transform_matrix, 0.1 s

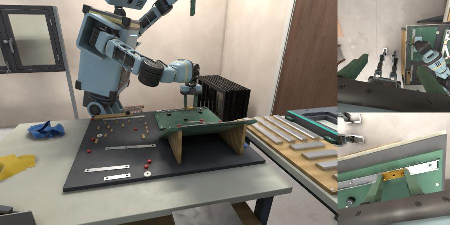R 480 -171 55, 0 0 -100, 97 25 0, 45. L 483 16 556, 0 0 -100, 0 -100 0, 110. Base. Camera 419 -1247 445, -6 92 -38, 100 6 0
right matrix: -0.246 0.969 0.003 0.480 0.969 0.246 -0.004 -0.171 -0.004 0.002 -1.000 0.055; gripper: 0.045
left matrix: 1.000 0.002 0.000 0.483 0.002 -1.000 -0.002 0.016 0.000 0.002 -1.000 0.556; gripper: 0.110
base: 0.000 0.000 0.000

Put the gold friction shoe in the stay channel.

right matrix: -0.246 0.969 0.003 0.479 0.969 0.246 -0.003 -0.171 -0.004 0.002 -1.000 0.055; gripper: 0.035
